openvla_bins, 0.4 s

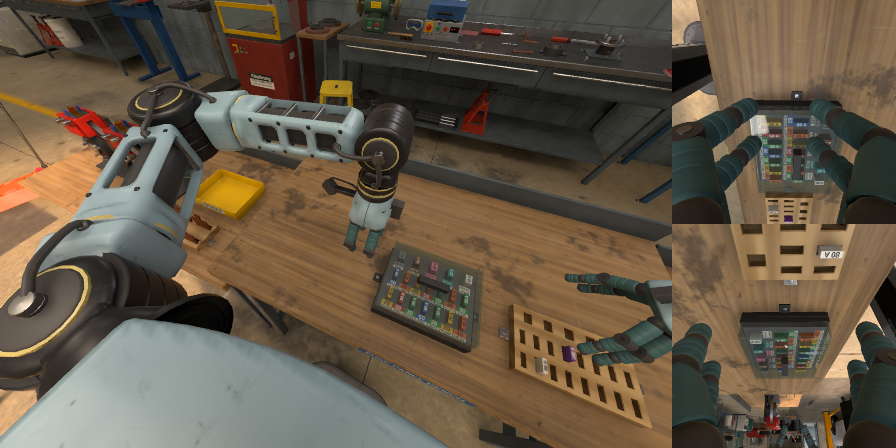R 444 161 395, -41 39 82, -41 72 -55, 112, tips 18 -66 131, 19 66 131, -19 66 131, -19 -66 131. L 62 29 458, 0 61 79, 42 -72 56, 40, tips 19 28 131, 19 -28 131, -19 -28 131, -19 28 131. Base. Camera 586, 0 -61 -79

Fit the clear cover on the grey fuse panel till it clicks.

done
